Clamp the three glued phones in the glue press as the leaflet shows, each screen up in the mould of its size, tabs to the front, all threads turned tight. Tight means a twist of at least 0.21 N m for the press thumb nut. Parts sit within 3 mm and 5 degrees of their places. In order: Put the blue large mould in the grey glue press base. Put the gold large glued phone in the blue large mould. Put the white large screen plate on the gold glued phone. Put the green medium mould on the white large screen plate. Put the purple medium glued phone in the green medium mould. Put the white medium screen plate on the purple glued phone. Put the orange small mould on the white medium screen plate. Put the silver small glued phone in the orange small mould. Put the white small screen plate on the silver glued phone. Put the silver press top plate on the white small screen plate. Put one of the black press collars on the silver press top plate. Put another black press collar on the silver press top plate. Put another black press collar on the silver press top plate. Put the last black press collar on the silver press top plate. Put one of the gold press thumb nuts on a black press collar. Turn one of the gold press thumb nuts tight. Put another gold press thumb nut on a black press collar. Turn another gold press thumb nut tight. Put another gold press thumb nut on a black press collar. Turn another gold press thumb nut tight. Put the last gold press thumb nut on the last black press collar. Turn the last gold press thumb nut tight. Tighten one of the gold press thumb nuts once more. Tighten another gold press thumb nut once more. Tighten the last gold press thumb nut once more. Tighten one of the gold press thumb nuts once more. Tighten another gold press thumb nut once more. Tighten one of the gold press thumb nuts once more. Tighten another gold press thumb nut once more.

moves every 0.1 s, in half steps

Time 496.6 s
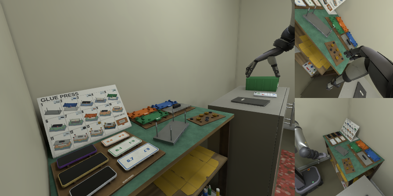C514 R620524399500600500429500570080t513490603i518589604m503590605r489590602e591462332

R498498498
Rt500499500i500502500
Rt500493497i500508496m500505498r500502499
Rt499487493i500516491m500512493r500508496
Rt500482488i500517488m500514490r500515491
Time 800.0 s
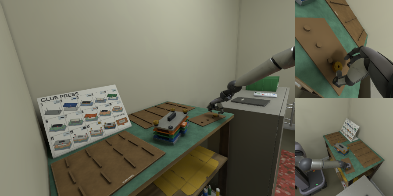C514 R595586451500600499437501578022t513515591i513564592m505536562r491534555e647502382

R500528498
R498522498
R498514498
hold
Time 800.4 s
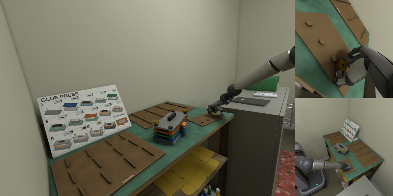C514 R595590451500600499437500578022t513515591i513564592m505536562r491534555e646504384

hold
hold
Rt501504500i501496500
Ri501495500
Ri501495500
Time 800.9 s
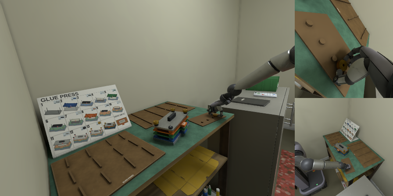C514 R595590451500600500437500578017t514518591i514560592m505536562r491534555e646504384

Rt500503500i500495500
Ri500495500
Rt500502500i500495500
Rt500499499i500499499
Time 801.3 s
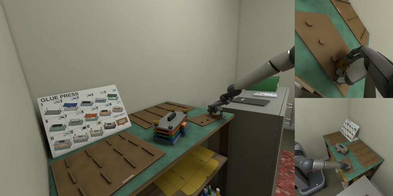C514 R595590451500600500437500578014t514519591i514556592m505536562r491534555e646504384

Rt500502498i500497498m500500498r500500498
R498496498t501504498i501497498m500500497
R495478495502498500500t501506499i501495499r500500497
R488460490502496500500m500500497
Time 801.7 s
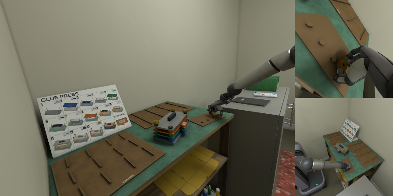C514 R595588451500600500436500577013t514520591i515556591m505536559r491534553e646504383

R463448471500488500500m500500497r500500498
R438448452500478500500r500500498
R416448438500472500500m500500497r500500498
R409452430500468500500
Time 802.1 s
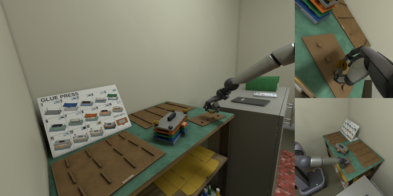C514 R584579442500600500427500568013t514521591i515556592m505536556r491534550e645499380

R406452428500468500500i501495498m500500498r500501498
R406454428500468500500
R404456427500468500500m500501498r500501498
R404460427500468500500
